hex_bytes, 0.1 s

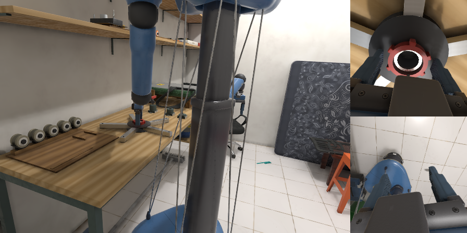R 428 355 1364, 0 100 0, 100 0 -3, 76. L -218 431 1306, -1 100 -1, -2 1 100, 94. Base. Camera 483, 1 29 96, 100 -5 0

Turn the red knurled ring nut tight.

80080080080080080030B8008008008008008006D2800800800
